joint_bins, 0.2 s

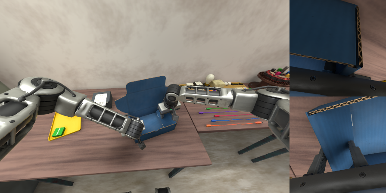R joints 69 40 -92 99 63 -76 49, 453 -167 51, 14 -4 -99, -24 97 -7, 46. L joints 81 10 -124 105 41 -77 129, 405 44 23, 51 13 -85, -25 97 0, 9. Torso joints 439. Base. Camera 119 -7 537, 72 -6 -69, -9 -100 0

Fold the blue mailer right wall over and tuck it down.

120 132 121 142 87 137 154 89 128 128 128 128 128 128 128 0 128 128 128 128
